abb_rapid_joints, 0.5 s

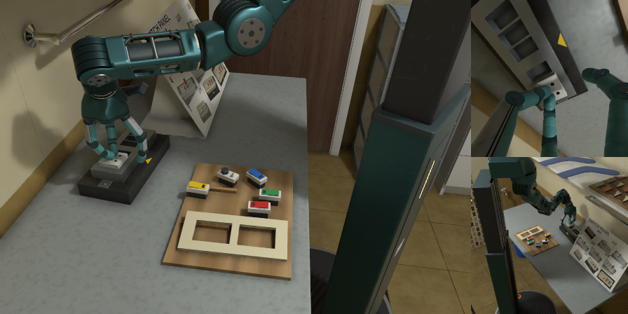R joints -62 34 56 -40 -93 -85, 365 387 87, 1 1 -100, -83 55 -1, 34, tips 0 -7 153, 53 30 153, -7 4 153. Torso joints 796. Base. Camera -264 747 572, 51 -63 -59, -77 -64 2
MoveAbsJ [-62.2,34.4,55.8,-40.2,-93.4,-85.1], vmax, fine, tool0;
g_MoveTo 33.7;
Set_thumb [0.0,-6.5,152.8];
Set_index [52.7,30.4,152.9];
Set_middle [-7.0,4.1,152.7];
Set_torso [795.8];
Set_base [0.0,0.0,0.0];

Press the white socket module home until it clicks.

MoveAbsJ [-62.3,32.4,61.9,-39.9,-97.3,-86.9], vmax, fine, tool0;
g_MoveTo 36.8;
Set_thumb [0.0,-8.4,154.8];
Set_index [53.1,30.1,152.8];
Set_middle [-9.0,5.0,155.0];
Set_torso [794.9];
